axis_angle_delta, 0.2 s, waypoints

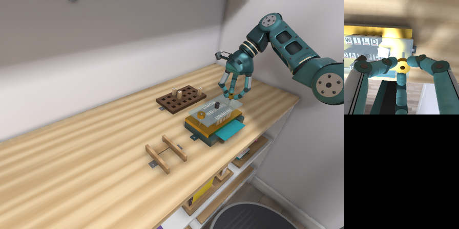R 422 -35 910, 0 5 -100, -39 -92 -4, 22, tips 0 -17 152, 17 10 152, -18 10 152. Base. Camera 95 487 1261, 62 -47 -63, -58 -81 2

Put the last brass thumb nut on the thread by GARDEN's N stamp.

position: 0.0 0.0 -0.4; rotation: 0.00 0.00 -1.00 7.0; gripper: 0.7; thumb: 0.0 0.6 -0.2; index: -0.6 -0.3 -0.3; middle: 0.7 -0.5 -0.4
base: 0.0 0.0 0.0
